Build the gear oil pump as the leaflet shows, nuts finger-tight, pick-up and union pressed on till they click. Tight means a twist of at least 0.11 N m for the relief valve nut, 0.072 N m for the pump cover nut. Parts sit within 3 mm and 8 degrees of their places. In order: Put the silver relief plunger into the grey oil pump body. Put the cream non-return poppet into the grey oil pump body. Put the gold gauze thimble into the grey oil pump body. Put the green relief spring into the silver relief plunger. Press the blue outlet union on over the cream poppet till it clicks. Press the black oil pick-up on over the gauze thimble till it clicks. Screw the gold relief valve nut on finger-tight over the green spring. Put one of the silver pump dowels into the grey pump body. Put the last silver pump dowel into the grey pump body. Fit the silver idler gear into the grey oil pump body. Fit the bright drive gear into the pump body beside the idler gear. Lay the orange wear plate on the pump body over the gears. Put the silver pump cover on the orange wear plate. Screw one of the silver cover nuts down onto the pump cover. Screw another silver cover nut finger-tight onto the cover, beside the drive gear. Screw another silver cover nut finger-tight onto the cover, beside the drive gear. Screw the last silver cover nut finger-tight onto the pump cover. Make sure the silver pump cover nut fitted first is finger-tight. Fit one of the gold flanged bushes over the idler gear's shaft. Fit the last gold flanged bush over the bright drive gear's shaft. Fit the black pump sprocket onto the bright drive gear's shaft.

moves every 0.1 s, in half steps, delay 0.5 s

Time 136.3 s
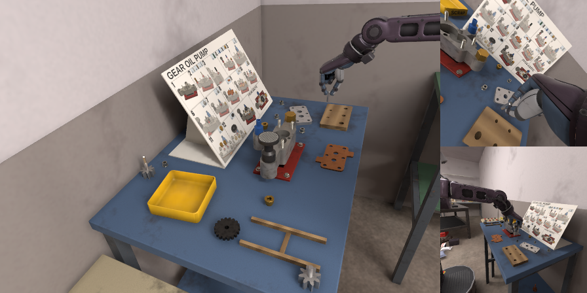C534 R570598455500600500410500543000t513530604i514547605m506537557r492535551l482533547e645548407

R428500406e441498513
R423504428
R426508460
R437516487
R461512501
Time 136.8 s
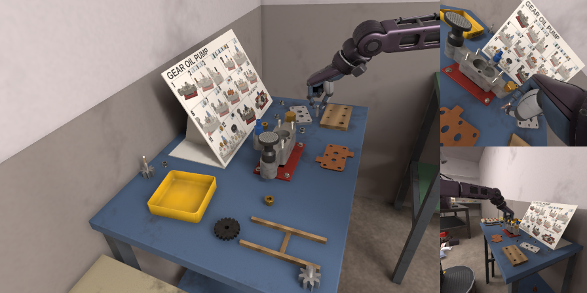C534 R555596429500600500409500542000t513530604i514547605m506537557r492535551l482533547e642548408

hold
hold
hold
hold
hold
